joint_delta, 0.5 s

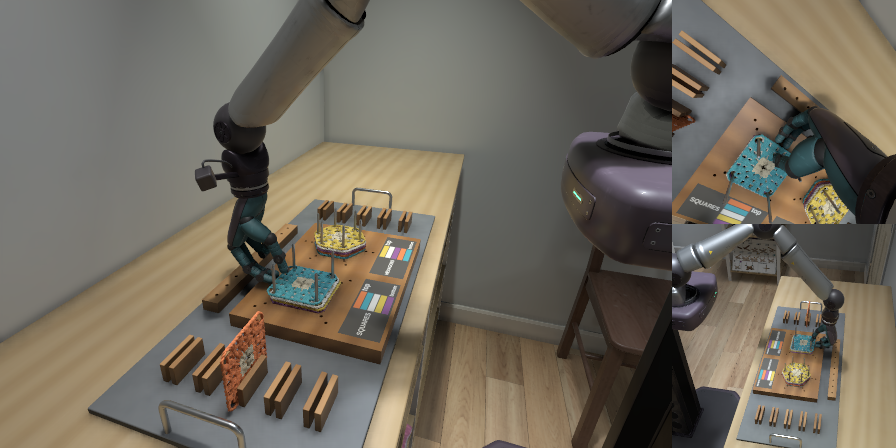R joints -23 67 -26 73 32 52 -11, 562 87 66, -66 0 -75, 75 0 -66, 15, tips 15 31 124, 24 62 126, 6 61 125, -10 41 60, -22 40 55. Torso joints 806. Base. Camera 277 588 421, 30 -85 -43, -94 -34 0

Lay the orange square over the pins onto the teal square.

R469396505656550304433499t500500500i500499500m500500500r500500505l500500503 B500500500
